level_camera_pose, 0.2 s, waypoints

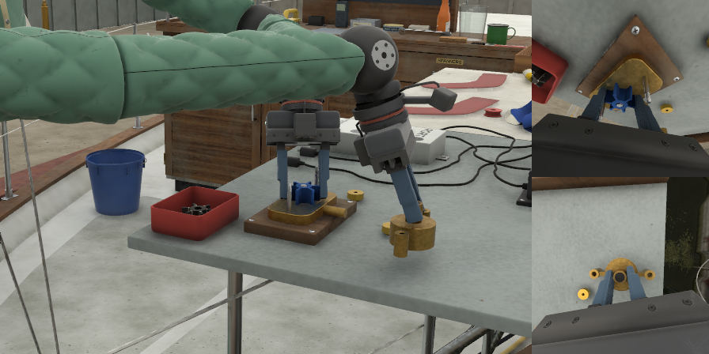R 200 344 991, 36 93 -9, -24 0 -97, 23. L 63 374 1154, 3 92 -40, 100 0 5, 49. Camera 424, 0 29 96, 100 -2 0
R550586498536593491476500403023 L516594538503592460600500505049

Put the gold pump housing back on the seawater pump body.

R550586498536593491476500403000 L516593538503592460600499505062
